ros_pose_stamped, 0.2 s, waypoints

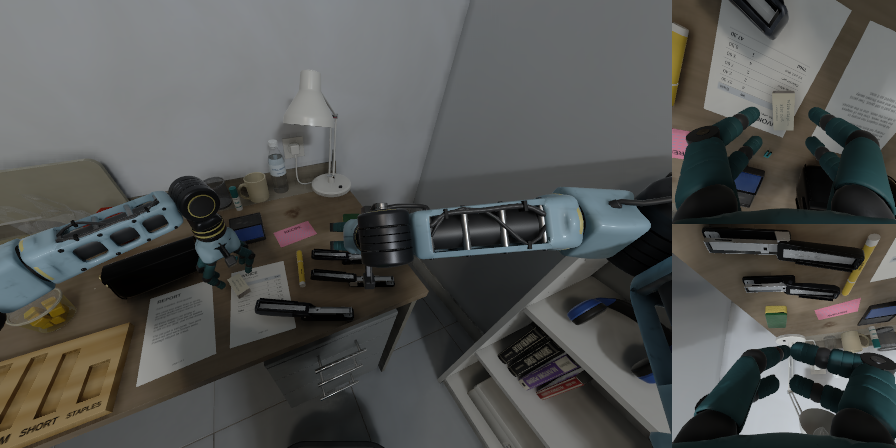R 502 -48 179, 72 6 -70, -6 100 2, 0, tips 1 0 132, 19 13 105, -19 13 106, -19 -12 106. L 477 258 78, 0 0 -100, -66 75 0, 50, tips 19 33 131, 19 -33 131, -19 -33 131, -19 33 131. Base. Head 0 42. Camera 137 1 543, 74 0 -67, 0 -100 0
right_pose: {position: {x: 0.5022, y: -0.0485, z: 0.1789}, orientation: {x: -0.024, y: 0.921, z: 0.023, w: 0.389}}
right_gripper: {position: 0.0000}
right_thumb: {thumb_x: 0.0011, thumb_y: -0.0001, thumb_z: 0.1325}
right_index: {index_x: 0.0186, index_y: 0.0131, index_z: 0.1055}
right_middle: {middle_x: -0.0186, middle_y: 0.0128, middle_z: 0.1055}
right_ring: {ring_x: -0.0186, ring_y: -0.0123, ring_z: 0.1055}
left_pose: {position: {x: 0.4767, y: 0.2584, z: 0.0783}, orientation: {x: 0.355, y: -0.935, z: 0.001, w: 0.001}}
left_gripper: {position: 0.0499}
left_thumb: {thumb_x: 0.0186, thumb_y: 0.0330, thumb_z: 0.1311}
left_index: {index_x: 0.0186, index_y: -0.0330, index_z: 0.1310}
left_middle: {middle_x: -0.0186, middle_y: -0.0330, middle_z: 0.1312}
left_ring: {ring_x: -0.0186, ring_y: 0.0331, ring_z: 0.1310}
base: {forward: 0.0000, left: 0.0000, turn_left: 0.000}
head: {pan: 0.001, tilt: 0.732}

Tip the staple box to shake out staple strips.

right_pose: {position: {x: 0.4873, y: -0.0206, z: 0.1916}, orientation: {x: -0.136, y: 0.846, z: 0.094, w: 0.507}}
right_gripper: {position: 0.0001}
right_thumb: {thumb_x: 0.0008, thumb_y: 0.0001, thumb_z: 0.1323}
right_index: {index_x: 0.0186, index_y: 0.0131, index_z: 0.1054}
right_middle: {middle_x: -0.0186, middle_y: 0.0132, middle_z: 0.1050}
right_ring: {ring_x: -0.0186, ring_y: -0.0124, ring_z: 0.1054}
left_pose: {position: {x: 0.4767, y: 0.2584, z: 0.0780}, orientation: {x: 0.355, y: -0.935, z: 0.001, w: 0.000}}
left_gripper: {position: 0.0502}
left_thumb: {thumb_x: 0.0186, thumb_y: 0.0332, thumb_z: 0.1311}
left_index: {index_x: 0.0186, index_y: -0.0334, index_z: 0.1310}
left_middle: {middle_x: -0.0186, middle_y: -0.0337, middle_z: 0.1312}
left_ring: {ring_x: -0.0186, ring_y: 0.0335, ring_z: 0.1311}
head: {pan: 0.002, tilt: 0.732}
